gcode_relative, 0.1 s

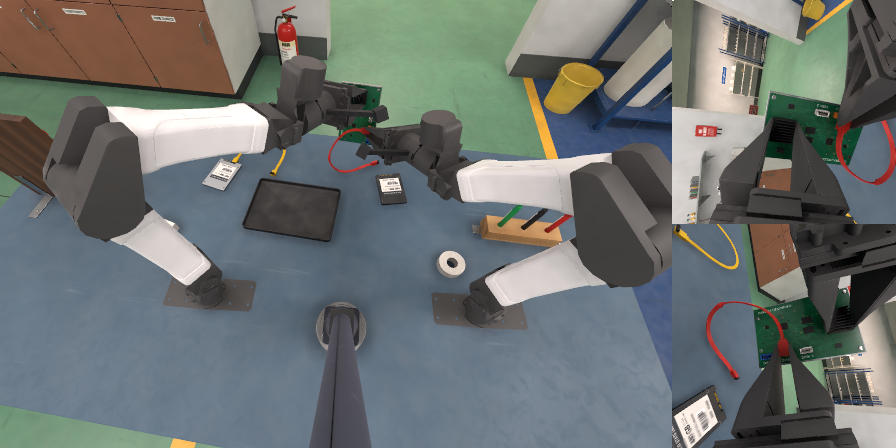R 415 -39 1016, 81 50 -30, 36 -4 93, 13. L 447 -16 1082, 85 -41 -32, -34 4 -94, 29. Camera -94 4 1478, 49 3 -87, 7 -100 0

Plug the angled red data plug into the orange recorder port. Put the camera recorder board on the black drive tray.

T1 G91 G1 X0.3 Y0.2 Z-0.6 A-0.4 B-1.7 C0.3 S3.0
T2 G91 G1 X0.3 Y0.3 Z0.0 A0.0 B0.0 C0.0 S19.3
